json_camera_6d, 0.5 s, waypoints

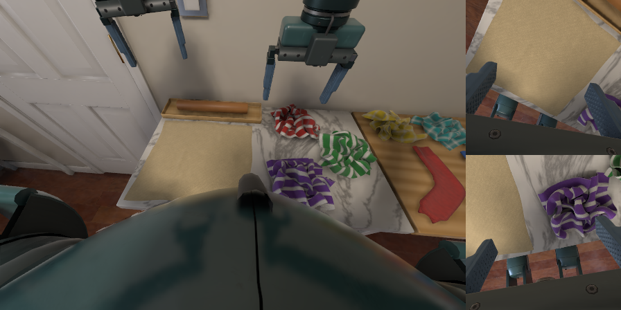R 131 -127 326, 0 58 81, 100 8 -6, 110. L -162 -215 334, 3 54 84, 97 -23 11, 99. Base. Head 6 54. Camera 1288, 0 -58 -81
{"right": {"position": [0.131, -0.127, 0.326], "rotation": [0.099, -0.810, 0.578, 0.995, 0.080, -0.057], "gripper": 0.110}, "left": {"position": [-0.162, -0.215, 0.334], "rotation": [-0.250, -0.808, 0.533, 0.968, -0.227, 0.110], "gripper": 0.099}, "base": [0.000, 0.000, 0.000], "head": [0.098, 0.951]}

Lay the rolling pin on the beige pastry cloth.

{"right": {"position": [0.131, -0.127, 0.325], "rotation": [0.099, -0.810, 0.578, 0.995, 0.081, -0.057], "gripper": 0.110}, "left": {"position": [-0.142, -0.228, 0.390], "rotation": [-0.559, -0.703, 0.439, 0.827, -0.508, 0.240], "gripper": 0.096}, "base": [0.000, 0.000, 0.000], "head": [0.099, 0.949]}
